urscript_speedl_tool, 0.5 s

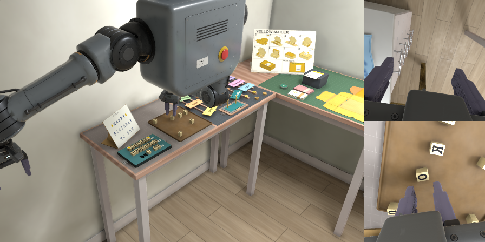R -57 919 1561, 0 100 -1, 95 0 -31, 29. L -586 792 895, 0 100 0, 71 0 71, 94. Base. Camera 977, 0 53 85, 100 0 0

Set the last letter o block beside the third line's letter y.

speedl(in_tool([0.023, -0.001, 0.007, 0.00, 0.01, -0.04]), a=5) # right
rq_move(176) # right
speedl(in_tool([0.000, 0.000, 0.000, 0.00, 0.00, 0.00]), a=5) # left
rq_move(0) # left
set_base([0.000, 0.000, 0.000])
